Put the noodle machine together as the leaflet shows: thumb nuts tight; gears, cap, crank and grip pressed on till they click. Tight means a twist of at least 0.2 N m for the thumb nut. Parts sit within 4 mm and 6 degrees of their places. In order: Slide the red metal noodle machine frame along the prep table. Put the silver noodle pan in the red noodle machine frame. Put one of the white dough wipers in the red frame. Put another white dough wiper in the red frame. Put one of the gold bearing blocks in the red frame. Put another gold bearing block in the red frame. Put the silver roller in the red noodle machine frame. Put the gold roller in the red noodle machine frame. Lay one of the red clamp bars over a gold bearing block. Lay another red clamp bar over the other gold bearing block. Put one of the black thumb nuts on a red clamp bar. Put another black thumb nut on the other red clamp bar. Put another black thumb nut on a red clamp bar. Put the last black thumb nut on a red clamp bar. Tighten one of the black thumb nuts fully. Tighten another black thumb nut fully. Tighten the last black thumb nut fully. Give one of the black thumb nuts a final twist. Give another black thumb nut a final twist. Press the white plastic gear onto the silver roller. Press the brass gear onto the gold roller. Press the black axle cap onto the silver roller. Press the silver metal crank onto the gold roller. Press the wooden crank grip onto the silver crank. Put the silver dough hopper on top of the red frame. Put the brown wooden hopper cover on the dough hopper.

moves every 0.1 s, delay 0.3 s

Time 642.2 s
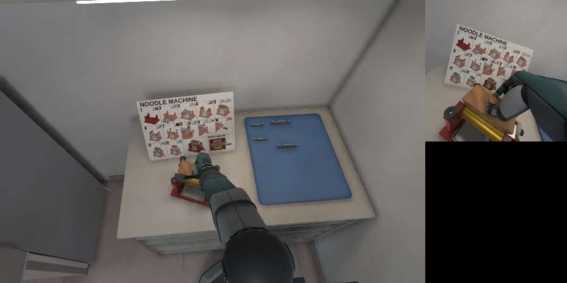C559 R489705347464593509522499598009t516533623i515569625m507545563e519593256

R494476499500496498500t499495501i500499501m500499504
R486473496500492496500i500497500m500499506
R474476492500487493500m500500506
R464481488501483492500t500498500m500500506
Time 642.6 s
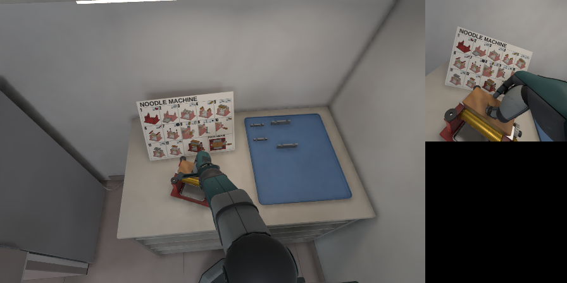C559 R488700346465593508520499598014t516529624i515571626m507545564e520591252

R462488487501482492500m500500505
R464492487500484493500m500499504
R470496488500486494500m500500502
R476497490501488494500m500500502
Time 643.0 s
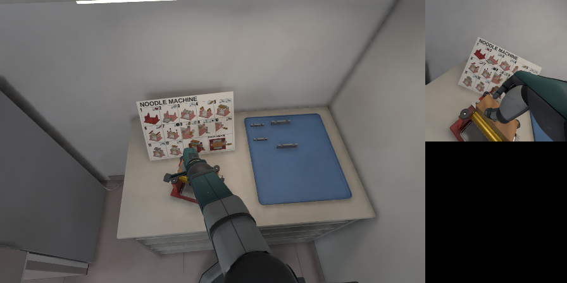C559 R476692342474596502498497600015t515526624i515568625m507544571e518589247

R486499493501492496500
R493500497500497499500
R498500499
hold
